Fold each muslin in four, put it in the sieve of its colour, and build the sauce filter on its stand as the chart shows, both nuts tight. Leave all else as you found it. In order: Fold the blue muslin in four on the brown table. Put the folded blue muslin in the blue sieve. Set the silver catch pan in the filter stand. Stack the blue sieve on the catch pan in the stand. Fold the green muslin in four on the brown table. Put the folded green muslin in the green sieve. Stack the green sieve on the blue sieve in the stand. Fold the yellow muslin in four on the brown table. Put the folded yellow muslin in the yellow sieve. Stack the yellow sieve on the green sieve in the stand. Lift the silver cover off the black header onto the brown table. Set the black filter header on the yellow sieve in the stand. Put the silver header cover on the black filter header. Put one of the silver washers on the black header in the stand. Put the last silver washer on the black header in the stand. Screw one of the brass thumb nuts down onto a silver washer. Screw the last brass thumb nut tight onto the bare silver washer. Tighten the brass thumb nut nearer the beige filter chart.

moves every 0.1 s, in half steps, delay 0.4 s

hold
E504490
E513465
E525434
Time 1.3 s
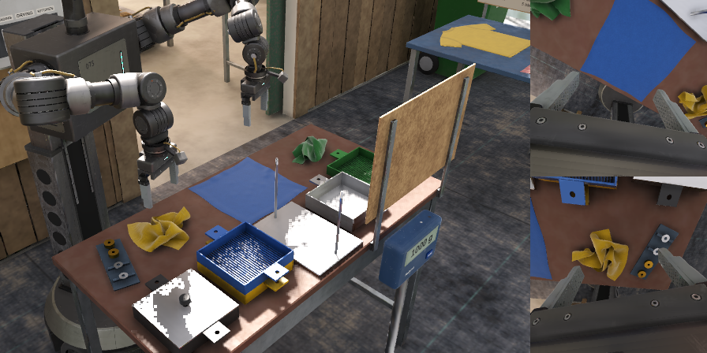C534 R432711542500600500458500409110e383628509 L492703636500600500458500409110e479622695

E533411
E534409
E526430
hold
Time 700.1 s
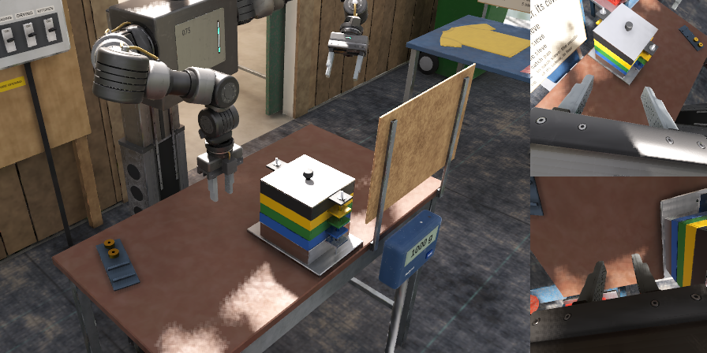C534 R469707533500600500571500571039e427611502 L555665626478571433405500531071e563619735

R416544477e413536497
R421542484
R418542493e415548507
R413544501
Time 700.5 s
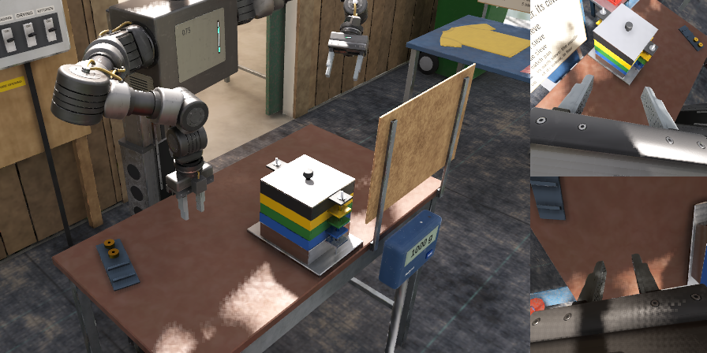C534 R451716525500600501571500571039e407619497 L555665626478571433405500531071e563619735

R409544509
R405546514
R405548521
R407550527
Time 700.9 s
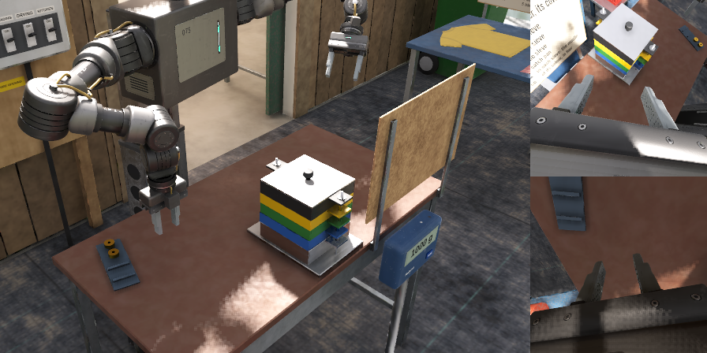C534 R435724522500600501571500571042e389627497 L555665626478571433405500531071e563619735

R412552534
R420554538
R427558543
R435558543
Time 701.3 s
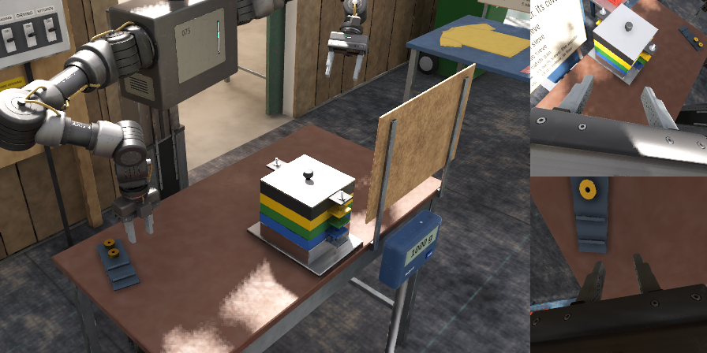C534 R417734526500600501571500571042e371636502 L555665626478571433405500531071e563620735

R448550538
R465538527
R481522515
hold
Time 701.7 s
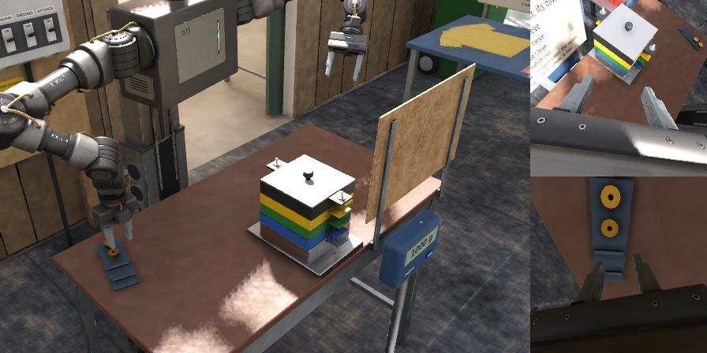C534 R401745533499600500571500571042e357640508 L555665626478571433405500531071e563620735

hold
hold
hold
R498506501499502498500
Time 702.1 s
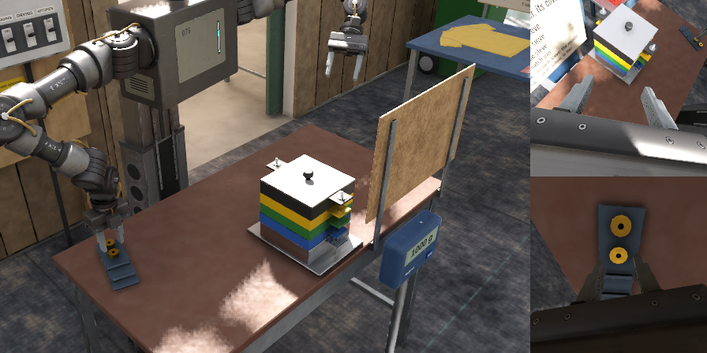C534 R395752538499600500571500571042e354642510 L555665626478571433405500531071e563620735

R498512501
R498520501498504501500
R500524500498506501500
R498528501
R498528501
R500524500e509514496
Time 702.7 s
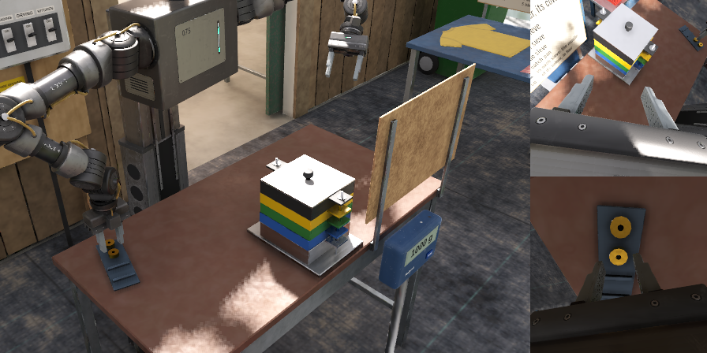C534 R395753538500600500572500570042e354642510 L555665626478571433405500531071e563620735

R500516500
R498508501
hold
hold
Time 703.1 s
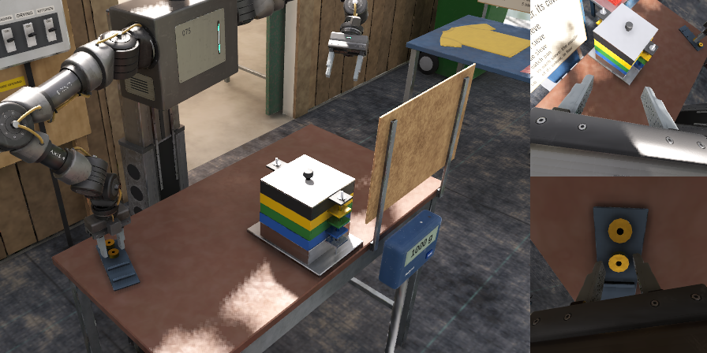C534 R394758538500600499573501568042e359644507 L555665626478571433405500531071e563620735

hold
R500500500500500500493
hold
hold
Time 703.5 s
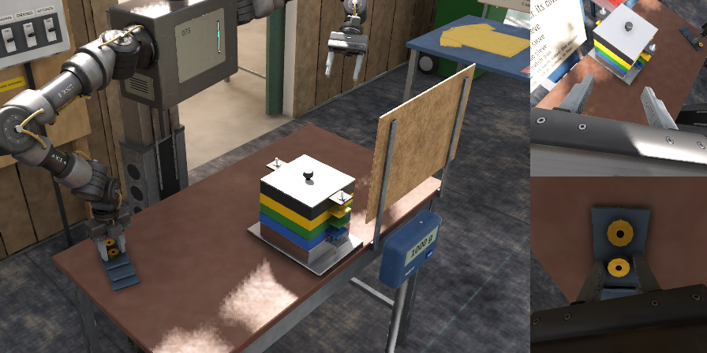C534 R394760538500600499573501568042e360646507 L555665626478571433405500531071e563619735

R500500500500500500493
hold
R500500500500500500493
hold
hold
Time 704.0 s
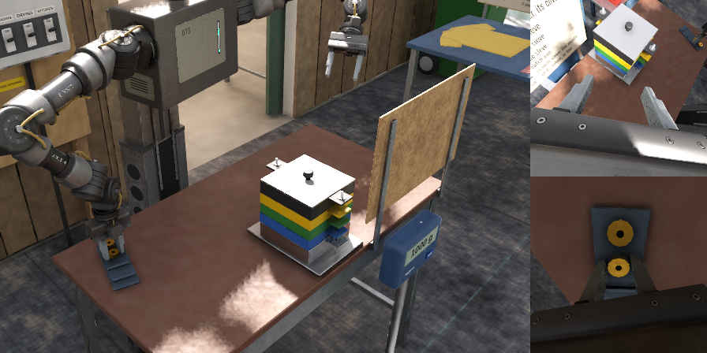C534 R394760538500600499573501568035e360646507 L555665626478571433405500531071e563619735

R500500500500500500504
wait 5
R500482500502500499500
R502462496
R506450484
R511450470
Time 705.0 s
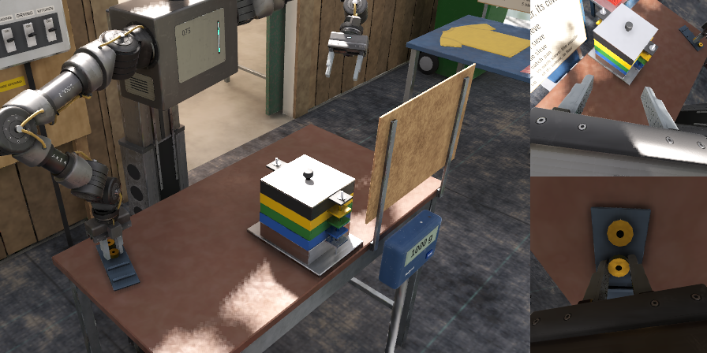C534 R394760538500600499573501568029e360646507 L555665626478571433405500531071e563619735

R524456447
R538462428
R548468418
R554468419
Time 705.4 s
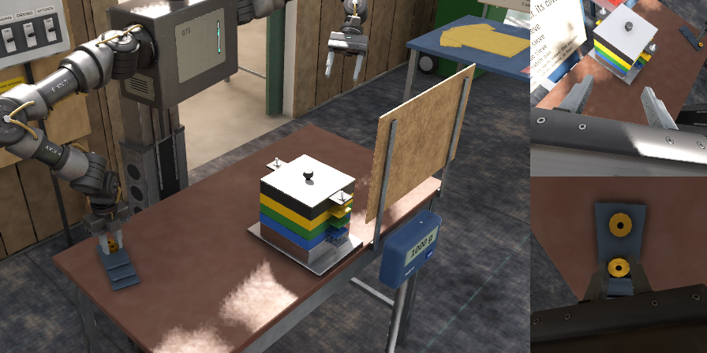C534 R395753536500600500573500568029e355642509 L555665626478571433405500531071e563619735

R554464434500500500500
R554460451
R555454467500498500500
R563450479
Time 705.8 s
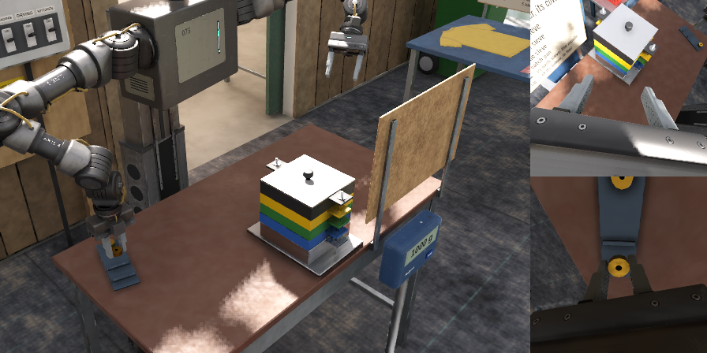C534 R403746523500600500573500568029e353640510 L555665626478571433405500531071e563620735

R570448488500498500500
R575446497500498500500
R578446504500496500500
R582446509
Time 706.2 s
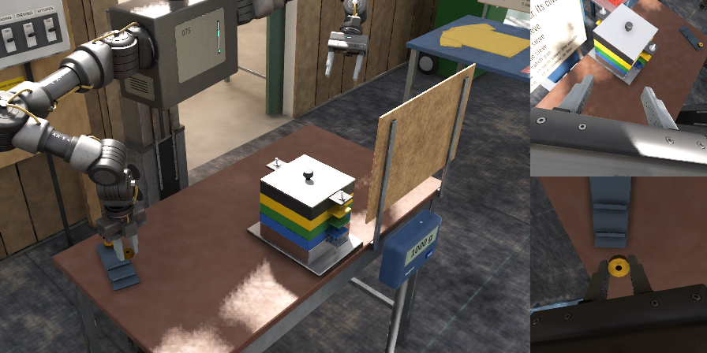C534 R413737513500600501573499568029e359639507 L555665626478571433405500531071e563619735

R582450514500496500500e584478474
R582452514e592460478 Le499498498
R584456513e592446483
R582460509500498500500e590444489
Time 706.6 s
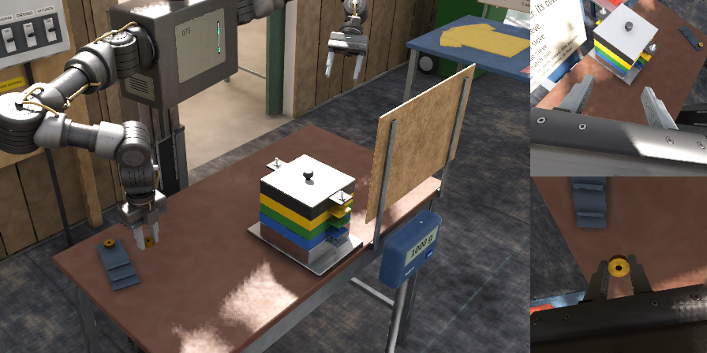C534 R428727513501600500572499570029e371637502 L555665626478571433405500531071e563619735

R582464507e586452494
R583470504e588456500
R583470501e587456506
R585470500e581462508
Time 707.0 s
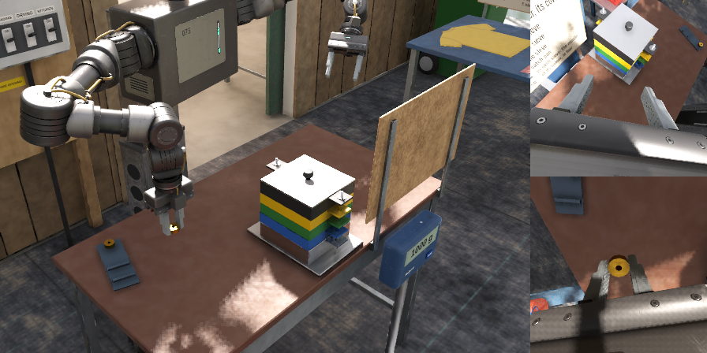C534 R445718515501600500571499571029e388631497 L555665626478571433405500531071e563619735

R586472501e581472512
R587474503
R587474503
R589474502
